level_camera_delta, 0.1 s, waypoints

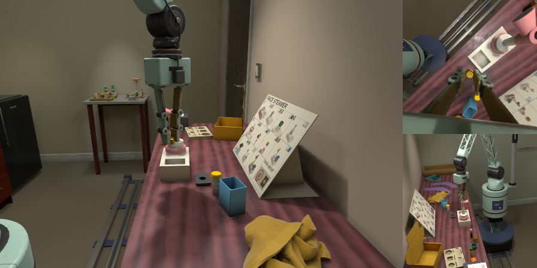R -99 244 787, 1 100 -1, 71 0 70, 24. Base. Camera 423, 0 29 96, 100 0 0

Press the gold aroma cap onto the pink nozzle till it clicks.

R498433575501500501476 B500500500
